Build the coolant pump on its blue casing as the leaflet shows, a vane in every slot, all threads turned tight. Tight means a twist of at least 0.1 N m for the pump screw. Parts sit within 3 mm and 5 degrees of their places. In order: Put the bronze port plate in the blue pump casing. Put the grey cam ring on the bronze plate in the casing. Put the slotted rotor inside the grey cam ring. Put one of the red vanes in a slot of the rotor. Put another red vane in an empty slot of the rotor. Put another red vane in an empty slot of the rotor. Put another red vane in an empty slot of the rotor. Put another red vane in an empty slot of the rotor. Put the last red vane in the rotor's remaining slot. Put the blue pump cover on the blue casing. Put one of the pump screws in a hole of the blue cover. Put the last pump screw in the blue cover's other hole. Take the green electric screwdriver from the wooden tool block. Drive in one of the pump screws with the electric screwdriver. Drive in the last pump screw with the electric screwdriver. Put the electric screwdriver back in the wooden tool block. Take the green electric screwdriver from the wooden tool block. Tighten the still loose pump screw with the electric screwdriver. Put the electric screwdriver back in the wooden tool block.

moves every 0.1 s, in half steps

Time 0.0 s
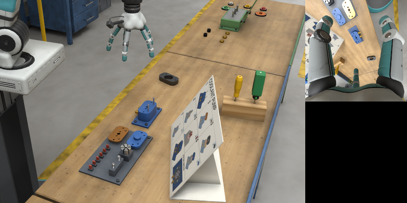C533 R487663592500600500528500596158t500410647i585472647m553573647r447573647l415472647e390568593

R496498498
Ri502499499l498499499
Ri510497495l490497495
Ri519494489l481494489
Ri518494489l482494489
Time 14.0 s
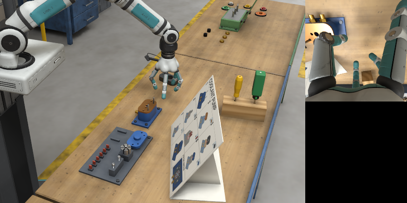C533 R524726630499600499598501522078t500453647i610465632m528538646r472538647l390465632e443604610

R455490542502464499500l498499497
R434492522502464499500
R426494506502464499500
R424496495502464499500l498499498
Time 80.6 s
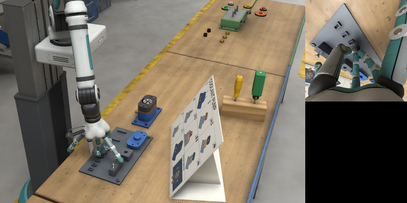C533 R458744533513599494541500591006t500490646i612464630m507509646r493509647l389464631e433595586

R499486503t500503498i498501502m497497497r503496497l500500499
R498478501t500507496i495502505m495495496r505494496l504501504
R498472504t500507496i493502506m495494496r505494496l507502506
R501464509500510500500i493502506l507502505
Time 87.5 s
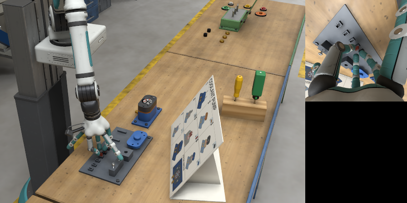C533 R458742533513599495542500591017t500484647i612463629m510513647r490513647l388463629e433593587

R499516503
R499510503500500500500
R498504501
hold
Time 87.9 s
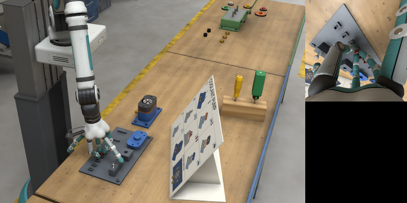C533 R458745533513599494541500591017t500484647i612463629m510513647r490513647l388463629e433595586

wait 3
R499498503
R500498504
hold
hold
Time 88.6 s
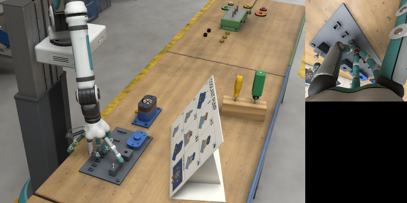C533 R458745533513599494541500591017t500484647i612463629m510513647r490513647l388463629e433595586

R499498503
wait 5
R501498502t500504500m498497500r502497500
Rt500505500m497496500r503496500
R501498502t500505500m497496500r503496500
Rt500502499m499498499r501498499
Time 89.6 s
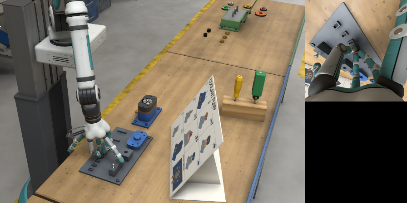C533 R458745533513599494541500591009t500488647i612463629m508510647r492510647l388463629e434595586

R499498503t500505497i498501502m497496497r503496497l502501502
Rt500501500i501500500m499499500r501499500l499500500
Rt500503499i499500501m498498499r502498499l501500501
R499496503t500505497i496501504m496495497r504495497l505502505
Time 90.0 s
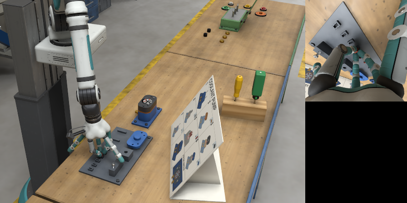C533 R458745534513599494541500591005t500490646i613463629m507509647r493509647l388464630e434595586

R499490503t500507496i493502506m495494496r505494496l506502505
R498482501i493503506l506502505
R498474501i494502505l506502505
R500468504500504500500i494502505l506502505
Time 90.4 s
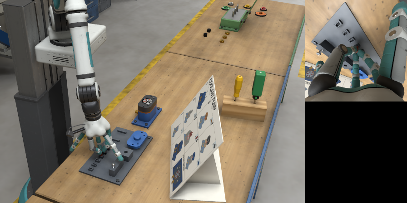C533 R458742534513599494541500591003t500492645i605466636m507508646r494508646l394466636e433593588

R506458513503516501500i494502504l506502504
R512450523503526501500i497501502
R520452537501532502500i498501501l503501502
R527458547502536503500i497501502l505501503
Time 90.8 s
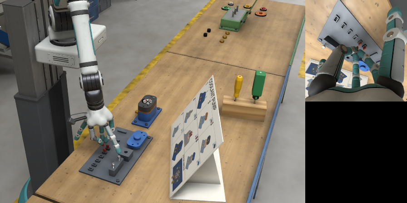C533 R461732538511599493556499583003t500491645i600468640m507508646r494508646l401468640e433586596

R533466553504536502500i496501502l506502503
R534474554503536501500i496501502l504501502
R535478556501536502500i497501502l503501502
R535480556501536502500i496501502l504501502
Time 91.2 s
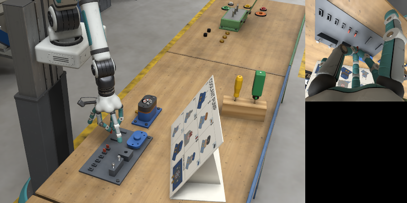C533 R469726550507599492577500564003t500491645i595469642m507508646r494508646l406469643e436580606

R533484557503536501500
R534486559502536499500i498501501l501500500
R536486558500536500500i498501501l501501500
R534490559501538502500
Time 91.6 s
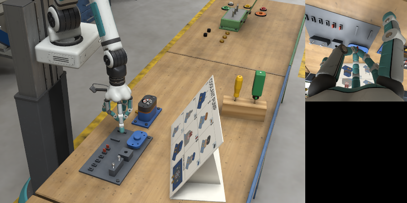C533 R477723562504599491591500541003t500492645i592470644m507508646r494508646l409470644e438577614

R533492557501538502500
R535492556500536500500
R536492558499536498500
R534492559500536500500
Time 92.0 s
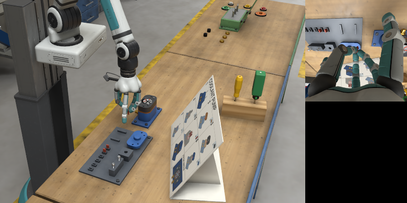C533 R485721575501599489599501514003t500492645i591471645m507508646r494508646l410471645e441575621

R534494559500536500500
R535496556499536498500
R533496557499536498500
R534498559498536501500
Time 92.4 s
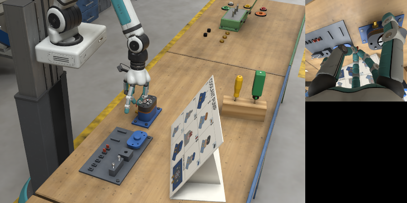C533 R492721588498599488599501487003t500492645i591471645m507508646r494508646l410471645e445575627

R536498558497536499500
R534500554499536498500
R526504545499530498500
R518506533500522500500
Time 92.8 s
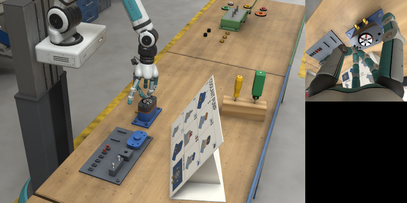C533 R500721600495599487593500462003t500492645i591471645m507508646r494508646l410471645e449576632

R509508518500512500500
R500510504
R497506499
hold
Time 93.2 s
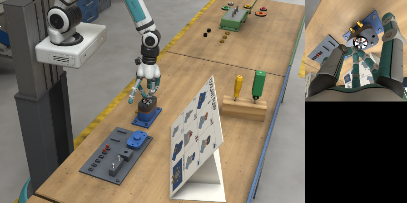C533 R501723602494599487590500457003t500492645i591471645m507508646r494508646l410471645e452577632

hold
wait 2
R496500498
R495500496
hold
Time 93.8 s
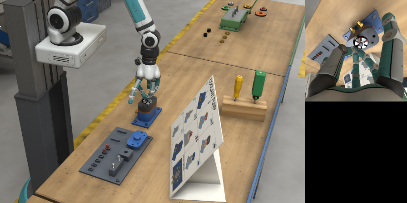C533 R501723602494599488590500457003t500492645i591471645m507508646r494508646l410471645e452577632

hold
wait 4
R497500499499500498500
R499504498499500494500
R499508498500500493500
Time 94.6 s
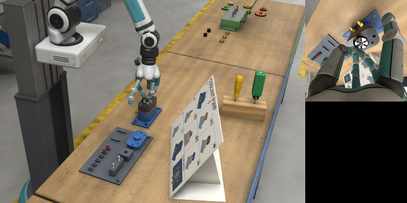C533 R501724602496599487590498457003t500492645i591471645m507508646r494508646l410471645e452577632

R499510498
R499510498
R497506499
R497506499
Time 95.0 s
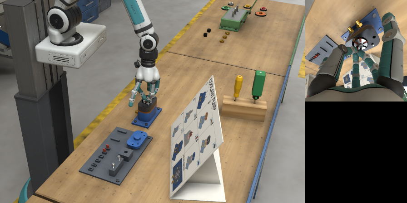C533 R502726601497599487590497457003t500492645i591471645m507508646r494508646l410471645e453578631

R497508499
R497506499
hold
hold
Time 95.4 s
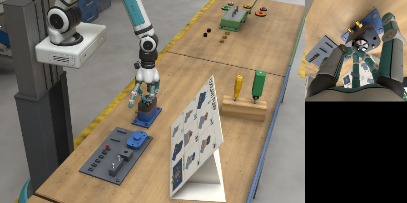C533 R501727601497599487590497457003t500492645i591471645m507508646r494508646l410471645e454578630

hold
Rt500505497i499500500m496497497r504497497l501500500
Rt500502499m499499499r501499499l501500500
R499496498t500499500i501500500m500501500r500501500l499500500
Ri501500500l499500500
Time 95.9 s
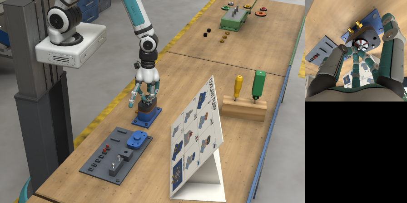C533 R501727601497599487590497457005t500491645i590471645m507508646r493508646l411471645e454578630

R498498501t500499500m500501500r499500500
Rt500499500m501501500r499501500
Rt500497500m502502500r498502500
Rt500497500m502502500r498503500
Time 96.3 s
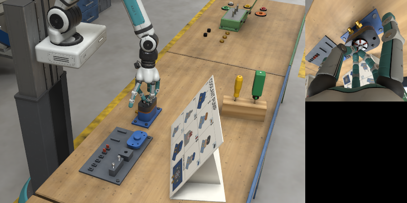C533 R502727602497599487590497457008t500489645i591471645m508510646r492509646l410471645e454578631

Rt500496500i510497494m502503500l490496494
R496498498t500497501i513496492r499503500l487495492
R493488493500496500500t500497501i513496492l487495492
R488478484500490500500i511496491l489496492
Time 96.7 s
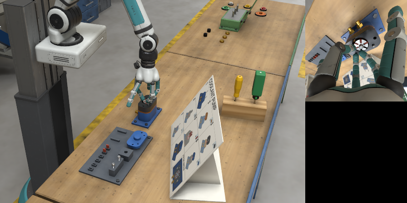C533 R501726601497599487591497458015t500485646i603467638m510512646r490513646l399467638e453578631

R477480467500478500500i509497493m500501500l491497493
R466490453501468502500i504499497l492498493
R461496444503464501500i504499497
R463498443503462501500i504499496l497499497
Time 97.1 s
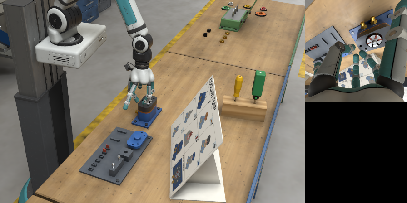C533 R495724592500599488598498479017t500484646i609465632m510513646r490513646l389464630e448576627

R463498443501462502500i503499497
R462500446500462500500i504498496
R462502446500462500500i504498496
R462504446500462500500
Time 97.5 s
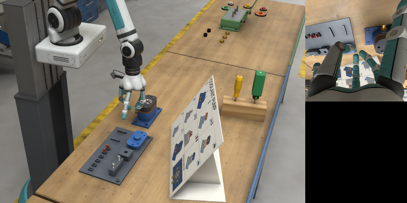C533 R487724580503599490600498507017t500484646i612464630m510513646r490513646l388464629e444576622

R464504445500462500500i501500499
R462504446498462501500
R462506446498462501500i501500499
R462508446498462501500
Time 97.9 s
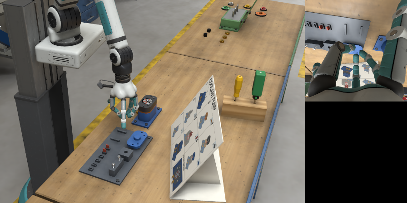C533 R479725568505599491593498536017t500484646i611464631m510513646r490513646l388463629e440577615

R462508446498462501500
R464510445500462500500
R463514448499464498500
R463516448497464499500
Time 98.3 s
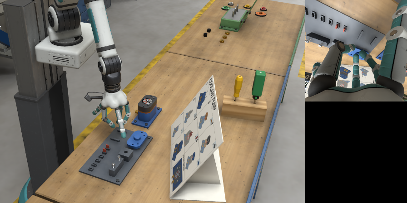C533 R472728556508599493580498560017t500484646i611464631m510513646r490513646l388463629e437580607

R464518449497462499500
R467520450497462499500
R467528454497462499500
R469534458497462499500
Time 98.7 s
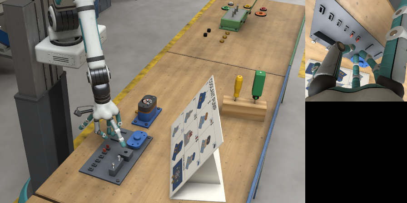C533 R464733544511599494559498580017t500484646i611464631m510513646r490513646l388463629e435585598

R476538468494466499500
R486538481494472499500
R493534493497482499500
R497526499500492500500
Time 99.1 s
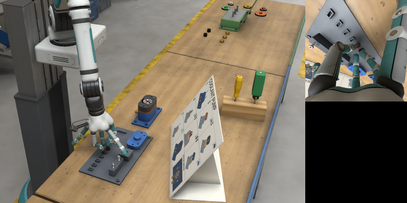C533 R461742539513599494541500591017t500484646i611464631m510513646r490513646l388463629e435591590

R499518503
R499510503
R498504501
R498500501
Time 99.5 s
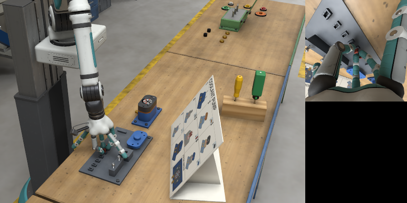C533 R461745539513599495541499591017t500484646i611464631m510513646r490513646l388463629e435593588

hold
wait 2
R499498503
R500498504
hold
